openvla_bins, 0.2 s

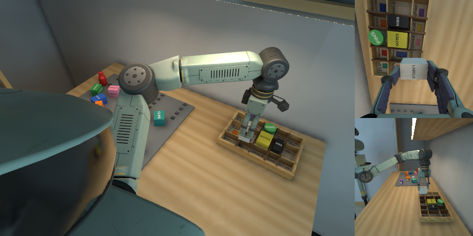R 250 29 733, -1 71 71, -48 62 -62, 59. Base. Camera 677, 0 -70 -71

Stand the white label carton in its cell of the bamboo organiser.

166 135 122 129 132 131 108 128 128 128
